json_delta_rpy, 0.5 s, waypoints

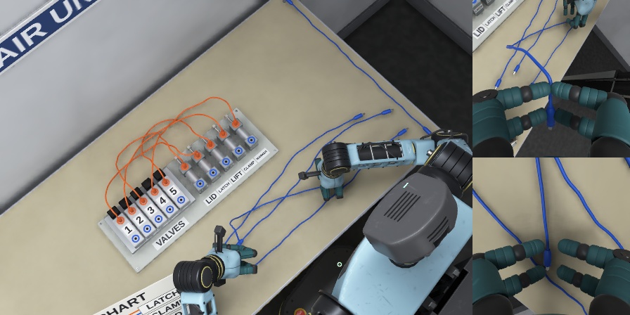R 306 -162 21, 1 0 -100, 77 -64 1, 13, tips 19 -15 109, 19 15 110, -19 14 109, -19 -15 109. L 332 181 243, -11 -56 -82, -83 -40 38, 0, tips 19 6 109, 19 -8 109, -19 -12 108, -19 11 108. Base. Camera 130 343 1703, 24 -22 -94, -76 -64 -4

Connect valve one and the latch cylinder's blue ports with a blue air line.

{"right": {"position": {"x": -0.1, "y": 10.3, "z": -4.9}, "rotation": {"roll": 0.5, "pitch": -0.3, "yaw": -1.1}, "grip": 0.13, "index": {"index_x": 0.0, "index_y": 0.8, "index_z": 0.1}, "middle": {"middle_x": 0.0, "middle_y": 0.6, "middle_z": 0.8}, "ring": {"ring_x": 0.0, "ring_y": 0.0, "ring_z": 0.1}}, "left": {"position": {"x": -0.8, "y": -1.1, "z": 0.6}, "rotation": {"roll": 0.0, "pitch": 0.3, "yaw": 0.0}, "thumb": {"thumb_x": 0.1, "thumb_y": -2.4, "thumb_z": -1.9}, "index": {"index_x": 0.0, "index_y": 4.3, "index_z": -2.6}, "middle": {"middle_x": 0.0, "middle_y": 3.8, "middle_z": -2.2}, "ring": {"ring_x": 0.0, "ring_y": -3.5, "ring_z": -2.0}}, "base": {"forward": -0.2, "left": 0.2, "turn_left": -0.1}}
